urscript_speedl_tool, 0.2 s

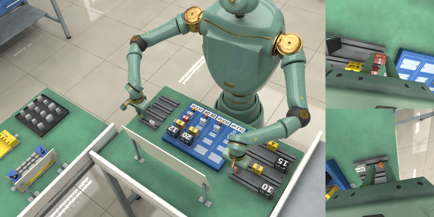R -264 1276 1038, 1 100 0, -79 0 61, 26. L 164 1272 688, 0 100 1, -79 -1 62, 32. Base. Camera 1333, -9 76 64, 99 12 0

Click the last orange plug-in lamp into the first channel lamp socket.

speedl(in_tool([0.000, 0.000, 0.000, 0.00, 0.00, 0.00]), a=5) # right
rq_move(195) # right
speedl(in_tool([-0.081, 0.191, -0.103, 0.00, 0.00, 0.00]), a=5) # left
rq_move(255) # left
set_base([0.000, 0.000, 0.00])
